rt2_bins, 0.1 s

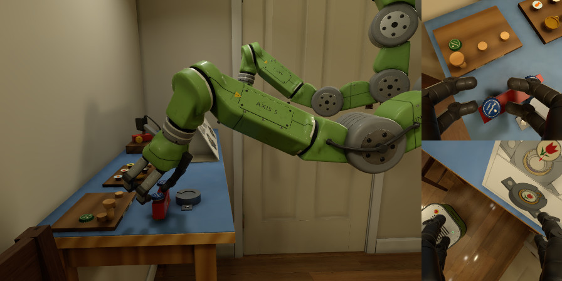R 548 -202 119, 19 23 -95, 80 -60 2, 126, tips 18 -74 147, 18 74 147, -18 74 147, -18 -74 147. L 637 293 57, 53 -12 -84, -21 -98 1, 37, tips 18 27 131, 18 -26 130, -18 -26 130, -18 26 131. Base. Camera 350 776 288, 28 -93 -23, -96 -28 -3

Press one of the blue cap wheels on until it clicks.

0 128 128 128 128 128 128 0 128 128 128 128 128 128 128 128 128 128 128 128 128 129 129 127 129 134 219 128 124 128 128 133 128 128 132 128 128 124 128 128 128 128
